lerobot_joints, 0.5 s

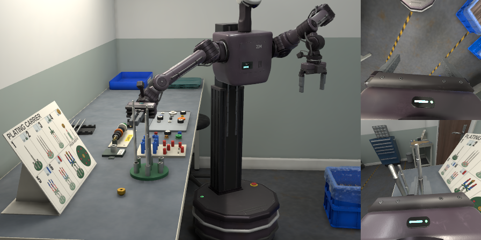R joints 102 28 120 61 17 -40 42, 579 -813 211, 79 -58 -20, -59 -81 0, 10. L joints 129 17 -118 90 -75 37 158, 506 76 231, 0 0 -100, 0 100 0, 110. Torso joints 650. Base. Camera 2021 -1296 659, -87 40 -28, 42 91 -1
{"right_j1.pos": 101.7, "right_j2.pos": 27.5, "right_j3.pos": 119.8, "right_j4.pos": 61.0, "right_j5.pos": 16.9, "right_j6.pos": -40.1, "right_j7.pos": 41.8, "right_grip.pos": 9, "left_j1.pos": 129.1, "left_j2.pos": 17.2, "left_j3.pos": -118.1, "left_j4.pos": 90.1, "left_j5.pos": -75.3, "left_j6.pos": 37.0, "left_j7.pos": 158.4, "left_grip.pos": 100, "t1.pos": 649.8, "forward.pos": 0.0, "left.pos": 0.0, "turn_left.pos": 0.0}

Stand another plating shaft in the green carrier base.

{"right_j1.pos": 100.0, "right_j2.pos": 28.5, "right_j3.pos": 121.6, "right_j4.pos": 59.4, "right_j5.pos": 15.5, "right_j6.pos": -40.2, "right_j7.pos": 42.0, "right_grip.pos": 0, "left_j1.pos": 129.0, "left_j2.pos": 16.7, "left_j3.pos": -118.2, "left_j4.pos": 89.6, "left_j5.pos": -75.3, "left_j6.pos": 37.1, "left_j7.pos": 158.3, "left_grip.pos": 100, "t1.pos": 649.7, "forward.pos": -0.1, "left.pos": 0.0, "turn_left.pos": 0.0}
